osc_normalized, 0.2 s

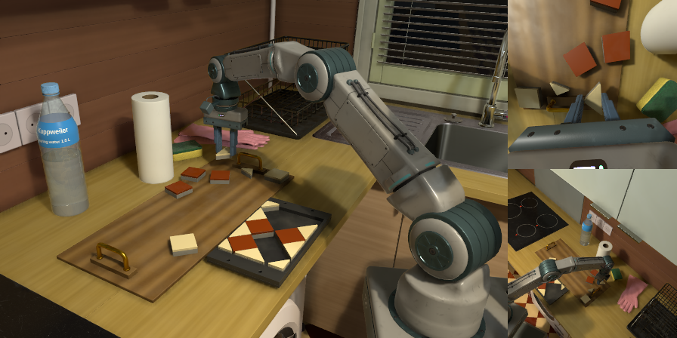R 528 -476 66, -1 0 -100, 95 -30 -1, 33. Base. Camera 320 667 559, 10 -90 -43, -99 -12 2

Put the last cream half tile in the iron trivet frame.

[-0.044, 0.053, 0.129, -0.001, -0.001, -0.217, 1.00, 0.000, 0.000, 0.000]
